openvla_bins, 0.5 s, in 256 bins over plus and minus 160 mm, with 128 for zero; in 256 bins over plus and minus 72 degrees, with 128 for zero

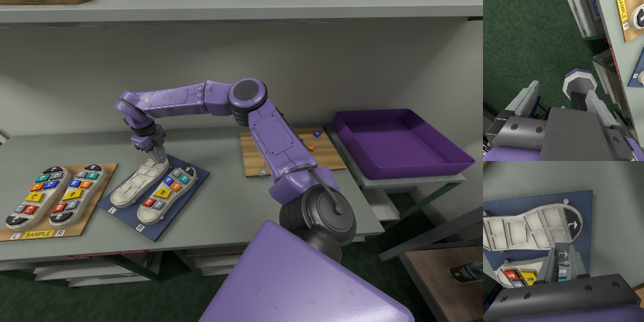R -307 -15 663, 1 67 74, 37 -69 62, 23. L -546 259 151, 0 67 75, 59 -60 54, 94. Base. Head -54 48. Camera 1416, 0 -67 -75

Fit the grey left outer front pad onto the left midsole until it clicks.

122 135 136 129 125 125 0 128 128 128 128 128 128 255 128 128 128 128 128
